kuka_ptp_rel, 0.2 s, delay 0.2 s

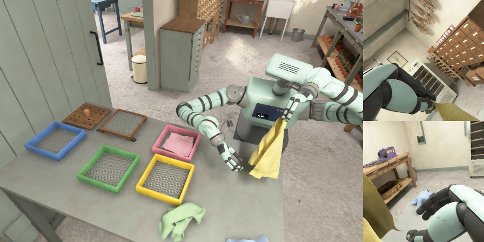R joints 69 67 -28 104 107 -55 76, 611 -127 186, -7 85 -53, 100 8 0, 27, tips 13 19 104, 18 59 106, 4 60 106. L joints 134 53 -60 101 89 -88 87, 557 -26 416, 52 -24 -82, -74 34 -57, 0, tips 12 -35 105, 19 -41 105, 4 -41 105. Torso joints 111. Base. Camera 1230 -201 858, -74 -22 -63, -32 94 4

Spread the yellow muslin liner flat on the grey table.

R: PTP_REL {A1 -0.09, A2 -0.60, A3 -0.71, A4 1.31, A5 -3.08, A6 1.39, A7 2.36}
R: GRIP(20.5)
R: SET_thumb({thumb_x 0.0, thumb_y 0.1, thumb_z 0.0})
R: SET_index({index_x 0.0, index_y -0.2, index_z 0.0})
R: SET_middle({middle_x 0.0, middle_y -0.1, middle_z 0.0})
